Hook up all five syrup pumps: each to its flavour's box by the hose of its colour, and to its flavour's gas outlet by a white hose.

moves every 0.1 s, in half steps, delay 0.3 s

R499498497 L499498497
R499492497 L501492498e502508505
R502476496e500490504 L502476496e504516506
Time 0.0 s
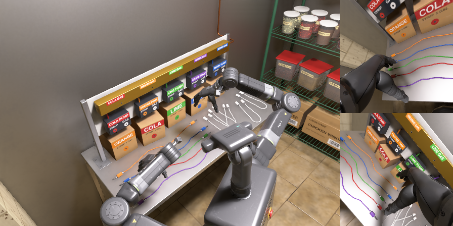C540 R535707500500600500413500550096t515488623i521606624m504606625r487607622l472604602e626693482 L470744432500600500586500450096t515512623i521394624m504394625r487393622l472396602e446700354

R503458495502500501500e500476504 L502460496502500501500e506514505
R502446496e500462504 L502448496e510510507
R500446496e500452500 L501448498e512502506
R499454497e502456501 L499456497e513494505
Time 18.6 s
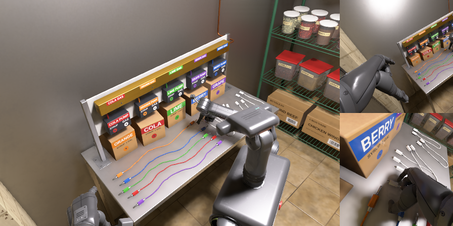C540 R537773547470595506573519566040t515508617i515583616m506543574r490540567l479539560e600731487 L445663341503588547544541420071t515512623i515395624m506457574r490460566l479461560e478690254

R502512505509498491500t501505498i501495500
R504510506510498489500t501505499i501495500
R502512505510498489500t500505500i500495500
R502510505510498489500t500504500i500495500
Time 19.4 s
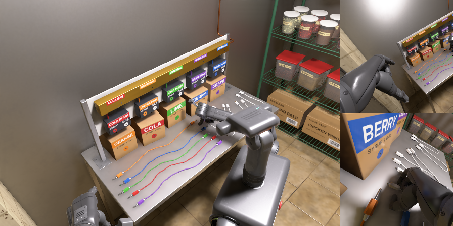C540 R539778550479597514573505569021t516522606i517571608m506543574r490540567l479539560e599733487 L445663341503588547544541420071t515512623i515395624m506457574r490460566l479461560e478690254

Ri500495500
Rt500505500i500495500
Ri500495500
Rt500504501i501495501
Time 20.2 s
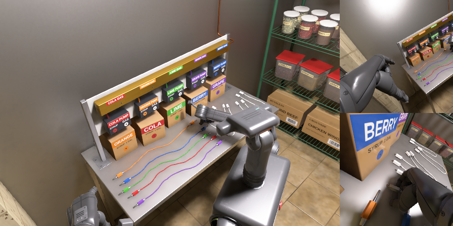C540 R540779551483597518572500569008t518528606i518558608m506543574r490540567l479539560e599733487 L445663340503588548544541420071t515512623i515395624m506457574r490460566l479461560e478690254

R500506500500500500500t501513493i503487491
Rt501513493i503486491m500500497r500500497l501500497
Rt501514493i503485492m500500497r500500497
Ri503485493m500500497r500500497l501500498
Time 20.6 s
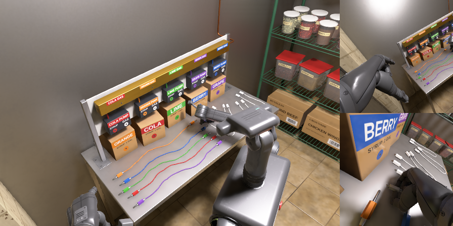C540 R540779551483597518572500569004t518531606i518557607m506543574r490540565l479539559e599733487 L445663340503588548544541420071t515512623i515395624m506457574r490460566l479461560e478690254

Rm500500497r500500497l500500498
R501492503i503485492m500500497r500500497l500500498
R500474500
R497458501t501511494i503487493m500500497r500501497l500501498
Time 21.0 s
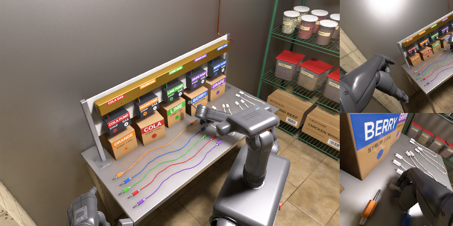C540 R540779551483597518572500570002t518533606i519557607m506544570r490540562l480539556e599733486 L445663340503588548544541420071t515512623i515395624m506457574r490460566l479461560e478690254

R498450499t500506496i502491496m500500497l500501498
R497446496t500505497i502493497m500500497l500501498
R496440495m500501498r499501499
R496434495t500505496l500501499e498474513
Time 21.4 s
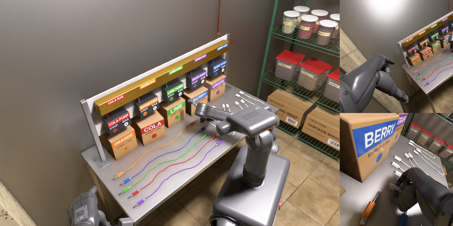C540 R540774551483597518572500569002t518533607i519556607m506544566r491540559l479540553e599731487 L445663341503588547544541420071t515512623i515395624m506457574r490460566l479461560e478690254

R494432495i500492496r499501499e494474512
R491430491e489478512
R488430489e485482512
R487432486r500502499
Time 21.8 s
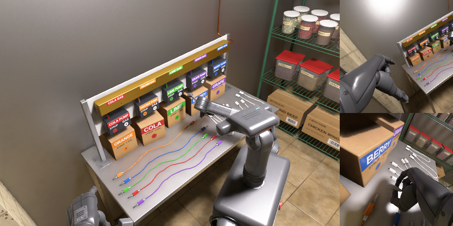C540 R540764550483597518572500569003t518533607i520557608m506544563r490541557l479541552e599727489 L445663341503588548544541420071t515512623i515395624m506457574r490460566l479461560e478689254

R483428485496500503500
R479426480495500506500e483466516
R474424476494500508500e494430524
R469424468490500511500e502406526
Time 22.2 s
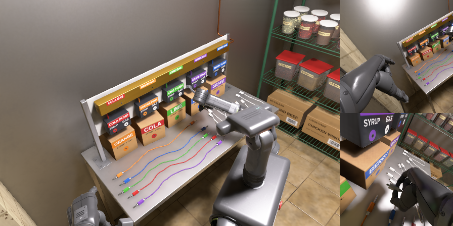C540 R537748548483597518572500569003t518533607i518557608m506545563r490542556l478541551e597723492 L445663341503588547544541420071t515512623i515395624m506457574r490460566l479461560e478689254

R464424461486500515500t500507495i502491496e498406521
R457430453481502519500t500510494i502489495e490416515
R448432444479502523500t500511493i502488494e486428511
R438442437476500526500t501513492i502486493e476448508
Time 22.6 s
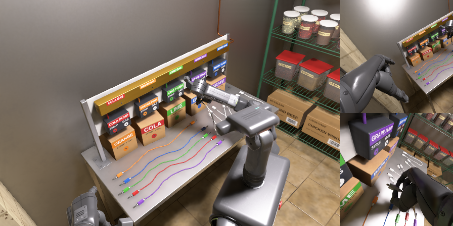C540 R532732543478597513572507569003t518533607i518557608m506545563r490543556l478541551e595711496 L445663341503588547544541420071t515512623i515395624m506457574r490460566l479461560e478689254

R430454430475498527500t502514491i503485492e468468506
R425466428474500529500e469476504
R425478428473500531500e479478502
R425486428473500531500e481488502
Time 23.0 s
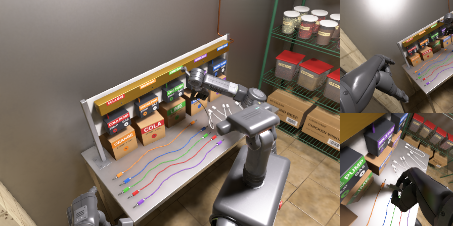C540 R523720533465594503571524567003t517533607i519557608m506545563r490543556l478541551e592696499 L445663341503588547544541420071t515512623i515395624m506457574r490460566l479461560e478689254

R427496428473500531500e477502502
R424502429473500531500e479512501
R423508431471500530500
R425512432473500531500
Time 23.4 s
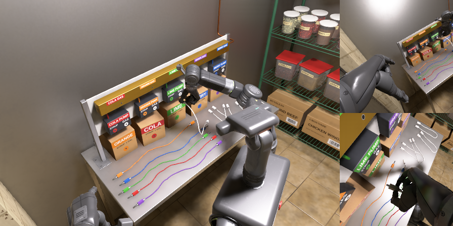C540 R504713515444582484561553558002t518533607i519556608m506545563r490543556l478541551e586692499 L445663341503588547544541420071t515512623i515395624m506457574r490460566l479461560e478690254

R423518431473500531500
R422520433473500531500
R423524436473500531500
R421526439473500531500
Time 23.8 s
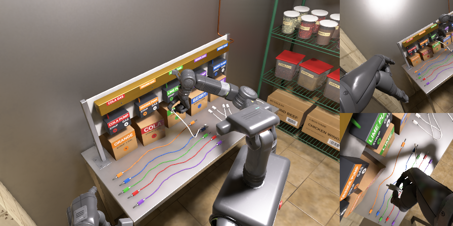C540 R488714500428563470547575545002t518533607i519556608m506545563r490543556l478541551e581695499 L445663341503588548544541420071t515512623i515395624m506457574r490460566l479461560e478689253

R420528441473500531500
R421528448474500529500
R423528453476500528500
R423528465479500527500
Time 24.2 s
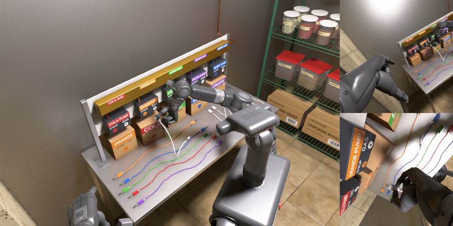C540 R473717487418542461532590531002t518533607i519556608m506545563r490543556l478541551e576702499 L445663341503588547544541420071t515512623i515395624m506457574r490460566l479461560e478689253

R424526477481502524500
R434518493486502518500
R450510510
R469506516498500504500
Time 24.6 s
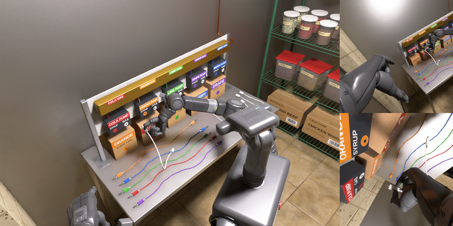C540 R456722476412517455512598513002t518533607i519556608m506545563r490543556l478541551e568712496 L445663341503588547544541420071t515512623i515395624m506457574r490460566l479461560e478689253

R488502510t501510493i502490495
Rt501505495i501494497
hold
Ri500493497
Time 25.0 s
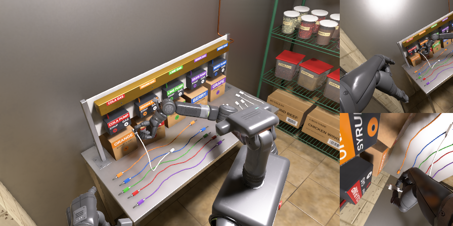C540 R442725475411504455502600505002t518533607i519556608m506545563r490543556l478541551e561716493 L444663341503588548544541420071t515512623i515395624m506457574r490460566l479461560e478689253

Rt500505496
hold
R502498501
hold
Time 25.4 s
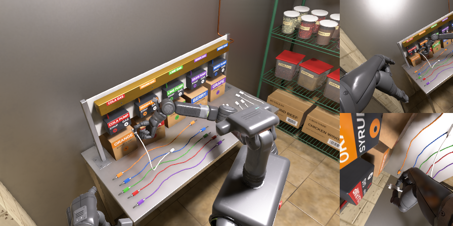C540 R442725475411504455502600505003t519534606i518558608m506545563r490543556l478541551e560717493 L445663341503588548544541420071t515512623i515395624m506457574r490460566l479461560e478689253

R504496502
hold
R502498501
hold
